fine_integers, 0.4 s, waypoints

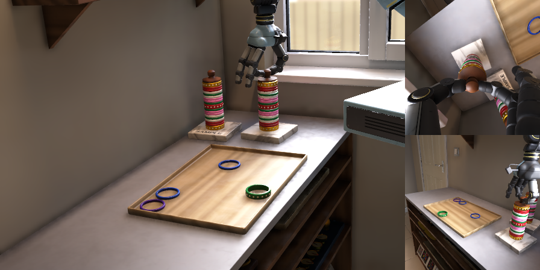R 701 1 218, 0 0 -100, 13 99 0, 20, tips 0 -23 156, 30 94 176, 0 20 158, -30 95 176. Camera -700 1263 671, 78 -54 -33, -59 -80 -8
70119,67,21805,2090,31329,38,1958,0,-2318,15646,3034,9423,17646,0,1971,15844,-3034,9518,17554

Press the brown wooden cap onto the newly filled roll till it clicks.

70123,85,22249,2097,31350,31,522,0,-1506,15394,3034,9433,17638,0,689,15366,-3034,9528,17546
